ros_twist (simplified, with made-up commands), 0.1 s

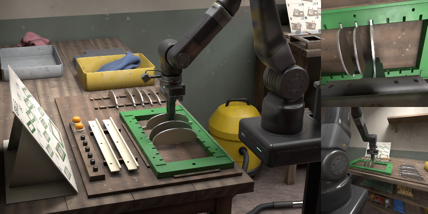R 461 -41 940, 0 0 -100, 0 -100 0, 5. Base. Camera 968 1551 1625, -26 -89 -36, -96 28 0

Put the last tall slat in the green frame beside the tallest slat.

twist: {linear: {x: 0.007, y: -0.002, z: -0.029}, angular: {x: 0.00, y: 0.00, z: 0.00}}
gripper: {position: 0.000}
cmd_vel: {linear: {x: 0.000, y: 0.000}, angular: {z: 0.00}}
